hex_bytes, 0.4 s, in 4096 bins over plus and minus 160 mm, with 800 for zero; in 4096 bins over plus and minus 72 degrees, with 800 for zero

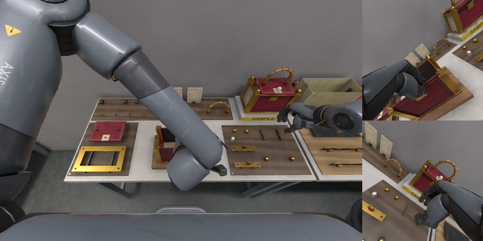R 399 477 314, 0 100 0, -1 0 100, 32, tips 17 22 123, 26 71 125, 6 71 124, -13 40 66. L 27 506 226, -1 99 12, 1 12 -99, 0, tips 17 -40 124, 24 -55 125, 6 -55 124, -14 -43 57. Base. Head 0 55. Camera 1405, 0 82 57, 100 0 0

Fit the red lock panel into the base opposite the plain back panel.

800800800800800800A91800800800800800800800800800800800800803802828800800800FD37C391686A80C75783D80077F83B800800800800800800800800
